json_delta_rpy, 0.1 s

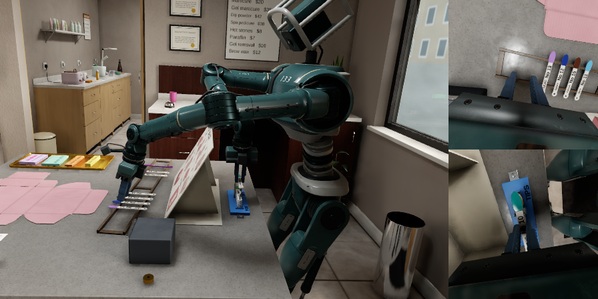R 244 2 100, -1 -10 -99, -100 0 1, 12. L 628 173 98, 27 -3 -96, -10 -100 0, 28. Base. Camera 375 1177 547, -6 -96 -28, -100 4 5

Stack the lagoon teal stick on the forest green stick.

{"right": {"position": {"x": -0.3, "y": 0.2, "z": -2.0}, "grip": 0.00}}
